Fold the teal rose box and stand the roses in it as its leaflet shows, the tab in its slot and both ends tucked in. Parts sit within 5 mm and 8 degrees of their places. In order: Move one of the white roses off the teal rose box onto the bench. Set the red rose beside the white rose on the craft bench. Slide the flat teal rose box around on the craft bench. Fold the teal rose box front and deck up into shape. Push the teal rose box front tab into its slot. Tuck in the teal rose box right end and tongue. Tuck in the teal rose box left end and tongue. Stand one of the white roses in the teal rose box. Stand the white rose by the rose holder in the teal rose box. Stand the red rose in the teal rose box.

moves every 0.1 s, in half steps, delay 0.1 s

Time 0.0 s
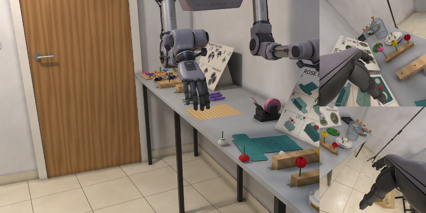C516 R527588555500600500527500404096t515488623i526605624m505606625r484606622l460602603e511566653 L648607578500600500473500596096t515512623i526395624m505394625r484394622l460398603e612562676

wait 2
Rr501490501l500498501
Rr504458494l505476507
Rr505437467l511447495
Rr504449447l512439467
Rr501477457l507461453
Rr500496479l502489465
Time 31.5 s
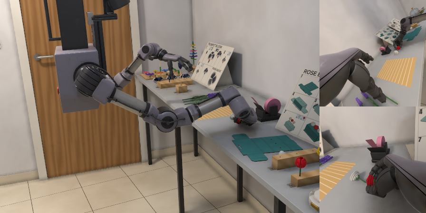C516 R588650679472567569593500537027t514524625i522568625m505564625r488542559l473539553e499626627 L525608771538591481419542541096t515512623i526395624m505394625r484394622l460398603e426626788

hold
Rt500503499m500498499
R500500500t500501500i500499500m500499500
R500498500t500499500i500501500m500501500r500501500
hold
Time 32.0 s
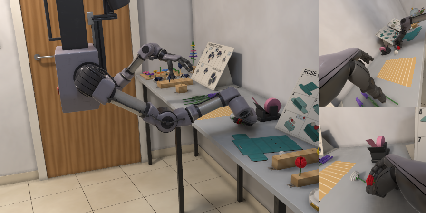C516 R588650679472567569593500537028t514523625i522568625m505564625r488541559l473539554e499626627 L525608771538591481419542541096t515512623i526395624m505394625r484394622l460398603e426626788

R500498500t500499500i500502500m500501500
Rt500499500m500502500
Rt500497500i500503500m500503500
Rt500494500i501506500m500509500r500499502l500500501
R500496500t501492500i501509500m500512500r500498504l500499503
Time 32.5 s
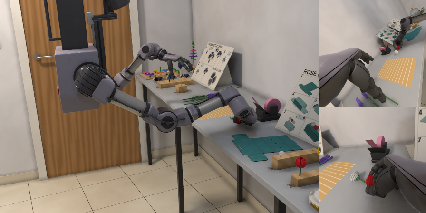C516 R588649679472567569593500537036t514520625i523572625m505569625r488542559l473539554e499626627 L525608771538591481419542541096t515512623i526395624m505394625r484394622l460398603e426626788

R503482494t501490500i501511500m500514500r500499505l500499504
R504464486t501490500i501511500m500513500r500499504l500499504
R500448470498496498500t500489500i501511500m500512500r500500503l500500503
R496444455497492496500t500489500i501511500m500511500
R493460447493484491500t500489500i501511500m500511500r500500501
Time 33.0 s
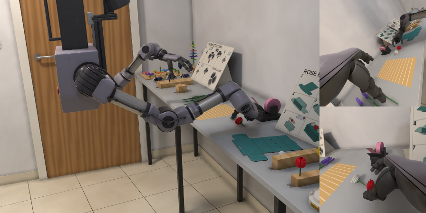C516 R588640673472568568592499539070t515504625i524590626m505589625r489540565l473538559e500625623 L525608771538591481419542541096t515512623i526395624m505394625r484394622l460398603e426626788

R493482445490478485500t500489500i501511500m500511500
R495498447488474482500t500489499m500511500
R497504447486472482500t500491498i501505500m500510500
R497506445486470482500i501505499
R495506445486470482500
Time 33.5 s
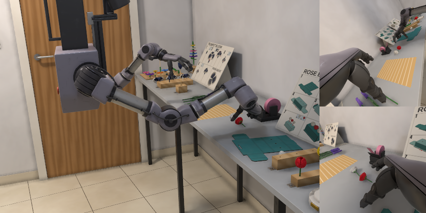C516 R587639657469581550577491562096t515488623i526604625m505606625r489540566l473538559e504620615 L525608771538591481419542541096t515512623i526395624m505394625r484394622l460398603e426626788

R495506445486470482500
R495506447486472482500
R495508447486472480500
R495508447486472482500
R493508445484470482500
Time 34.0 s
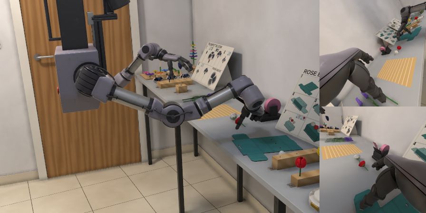C516 R585641643473590534559488580096t515488623i526604625m505606625r489540566l473538559e507614609 L525608771538591481419542541096t515512623i526395624m505394625r484394622l460398603e426626788

R495506445484472482500
R495506447486472482500
R493506447486472482500
R493508445486472480500
R493508447484470480500
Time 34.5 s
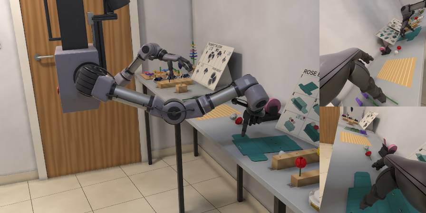C516 R584643628483597516534491594096t515488623i526604625m505606625r489540566l473538559e508611605 L525608771538591481419542541096t515512623i526395624m505394625r484394622l460398603e426626788

R493508447484470482500
R493506445486472482500
R491508444486472482500
R493510449486474484500
R494506469491482489500
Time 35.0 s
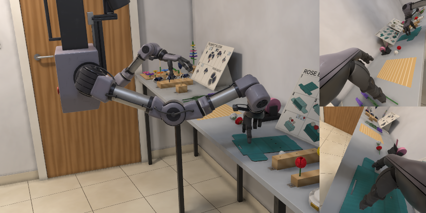C516 R583646612499600499506501600096t515488623i526604625m505606625r489540566l473538559e508611600 L525608771538591481419542541096t515512623i526395624m505394625r484394622l460398603e426626788

hold
R500500500
hold
hold
hold
Ri500502499
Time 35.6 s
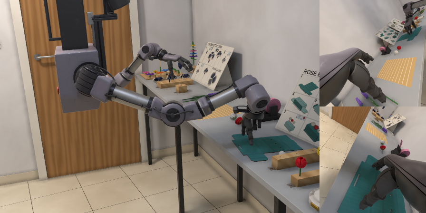C516 R583646611500600499504501600096t515488623i526604625m505606625r489540566l473538559e507611600 L525608771538591481419542541096t515512623i526395624m505394625r484394622l460398603e426626788

Rt500497499i501506498m500502499r500500501
Rt500489495i501511495m500510495r500500513l500499507
Rt500481489i503524484m500519488r499524541l499507529
Rt501480487i503523483m500520486r495571543l492542544
Rt501486489i502517484m500517485r492588521l483584518
Rt500492493m500510490r494562499l484576496
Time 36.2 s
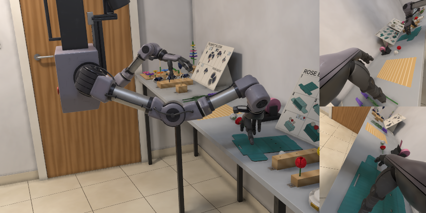C516 R583646612500600499504501600096t515465609i529630607m505630608r483615612l461599603e507611600 L525608771538591481419542541096t515512623i526395624m505394625r484394622l460398603e426626788

Rr497530488
Rr499511493l498510491
R500504500m500501500l499506493
R502532498
R502558498
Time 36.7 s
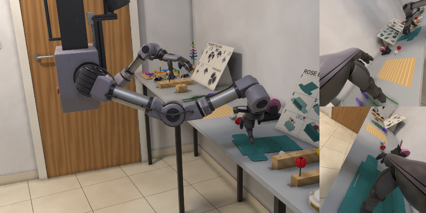C516 R583648611500600499504501600096t515462607i529632604m505633605r481633602l455624583e507612600 L525608771538591481419542541096t515512623i526395624m505394625r484394622l460398603e426626788

R500562500
R499550504500504500500
R496528516498518500500
R486512526498532500500
R477512537500538500500t501500500m500497502
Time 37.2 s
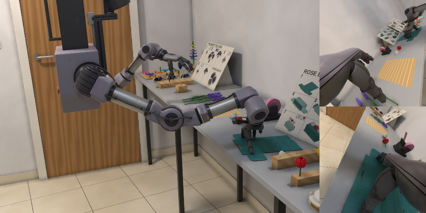C516 R583657614500600499516501599096t514462606i529632604m505636603r481633602l455625582e503621600 L526608771538591481419542541096t515512623i526395624m505394625r484394622l460398603e426626788

R477512539500540502500
R483512538500540502500
R487512539500540502500m500496503
R489512537500540502500t502500500
R491512535500540502500m500495504
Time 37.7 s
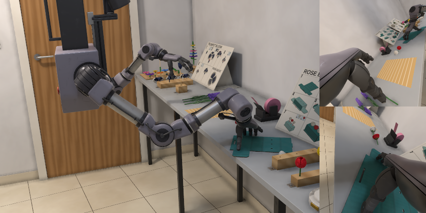C516 R579657624500600499553501585096t515462606i529632604m505635603r481633602l455625582e494634603 L525608771538591481419542541096t515512623i526395624m505394625r484394622l460398603e426626788

R494512533500540502500
R496512530500540502500
R498512528500542502500i500500501m500494505
R501512524500538502500
R500512516500524502500
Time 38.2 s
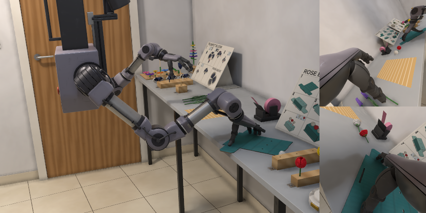C516 R580657631500600499578500562096t515462606i529632605m505635605r481633602l455625582e489640612 L525608771538591481419542541096t515512623i526395624m505394625r484394622l460398603e426626788

Rm500494504
Rt502500501m500493504
hold
R496514503500506502500
R499514508500518502500i500500499
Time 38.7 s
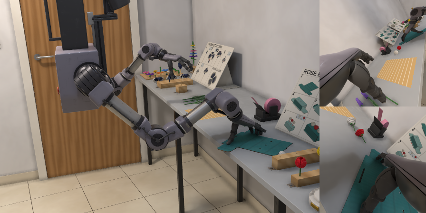C516 R580657631500600499581500559096t515462606i529632605m505634605r481633602l455625582e488640613 L525608771538591481419542541096t515512623i526395624m505394625r484394622l460398603e426626788

R504514515499532504500m500493504
R506514517499540504500
R506514517500544502500
R506514513500542502500t502500500
R507514509499542504500m500494504
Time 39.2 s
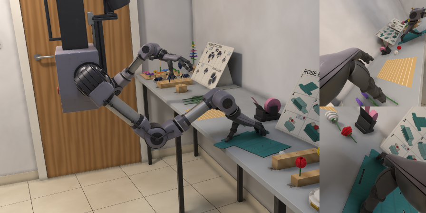C516 R583657635500600500595500532096t515462606i529632604m505633605r481633602l455625582e487641622 L525608771538591481419542541096t515512623i526395624m505394625r484394622l460398603e426626788

R507514507499542504500
R505514505500542502500
R502514502500544502500
R500514498499542504500t502501501
R500514498499542504500
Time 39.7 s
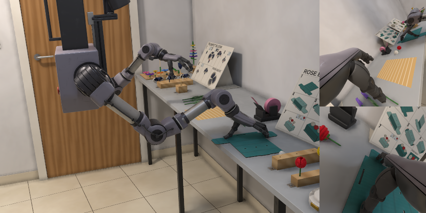C516 R585657636500600501600500496096t516462606i529632604m505633605r481633602l455625582e486639630 L525608771538591481419542541096t515512623i526395624m505394625r484394622l460398603e426626788

R499514496499542504500m500495504
R495514493499542504500
R491514491499542504500t501501501
R491514489499544504500
R489514489499542504500
